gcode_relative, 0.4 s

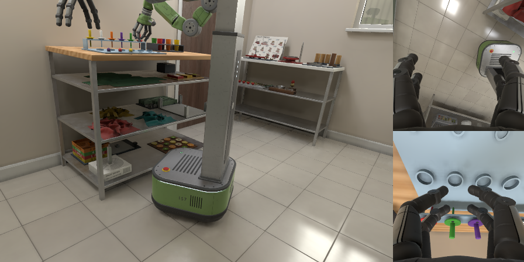R 485 -212 948, 33 -12 -94, 33 94 -1, 31, tips 18 -24 146, 18 23 147, -18 23 146, -18 -23 147. L 333 505 987, 0 0 -100, 0 -100 0, 126, tips 18 74 147, 18 -74 147, -18 -74 147, -18 74 147. Base. Camera -342 1299 962, 25 -91 -34, -95 -29 7

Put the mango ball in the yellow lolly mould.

T1 G91 G1 X-2.5 Y91.8 Z-11.5 A0.0 B0.0 C3.1 S31.1
T2 G91 G1 X0.0 Y0.3 Z-0.2
